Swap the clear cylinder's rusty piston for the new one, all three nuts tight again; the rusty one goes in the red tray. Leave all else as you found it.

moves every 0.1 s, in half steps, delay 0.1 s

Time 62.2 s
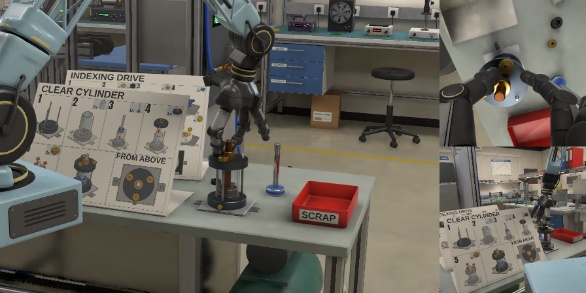C515 R506611680482597513560501580027t500472676i530624657m500523678r470625657e457469608

R458500508t500501500
R447502519t500498501m500493499
R463502532m500487498
R508502557m500482497
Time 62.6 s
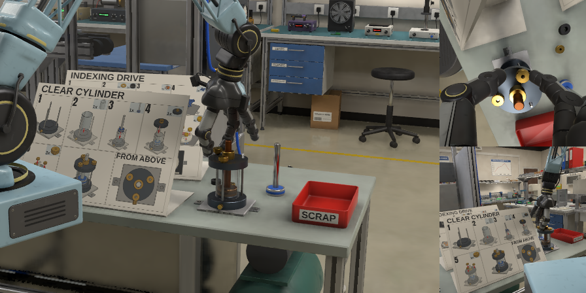C515 R498611679482597514560500580036t500477675i530624657m500536680r470625657e452466606

R544502557m500488497
R546502523t500499500m500498500
R541498484m500503500
R548496471m500504501
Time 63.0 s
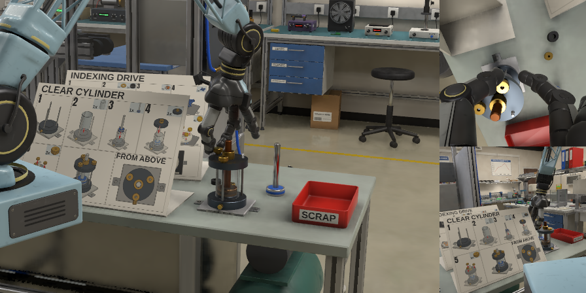C515 R502611688481597512559501580023t500473677i530624657m500519677r470625657e455471612

R535502462t500507498
R494502449t500512497
R457498451t500511497
R457498477
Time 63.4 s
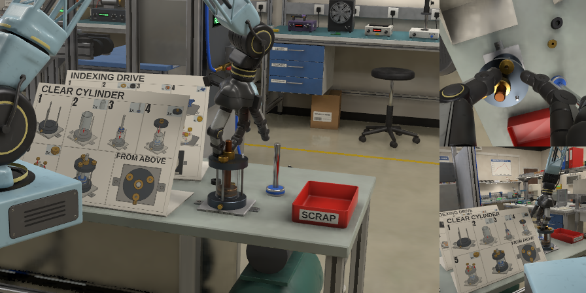C515 R507611682481597513560501580028t500471677i530624657m500522678r470625657e457469608

R459500506t500501500
R448504518t500498501m500492498
R462502526498504499500m500487497
R505500542494516495500m500482496
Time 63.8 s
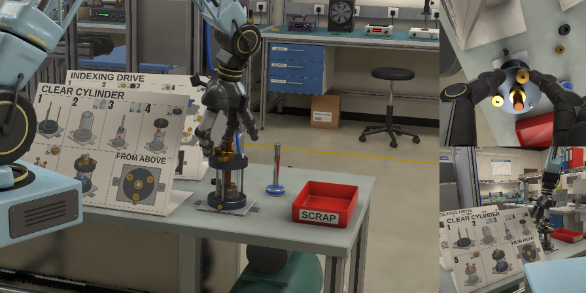C515 R498611679482597514560500580035t500477675i530624657m500536681r470625657e452466606

R535500540491528493500m500487497
R529500515491530493500m500495499
R514498485492530491500m500502501
R506498479490530490500m500505501
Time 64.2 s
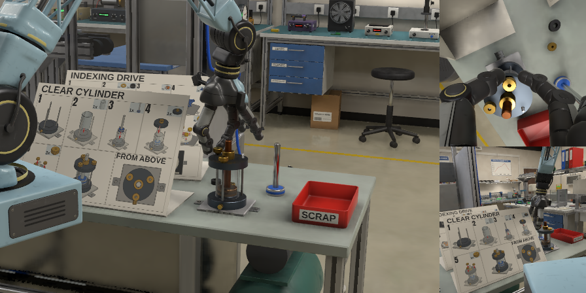C515 R501611686487599511570501571020t500476676i530624657m500518677r470625657e450468612

R501502488490532490500
R500502497489530491500
R498500499489530491500e464502533
R499500502488530493500
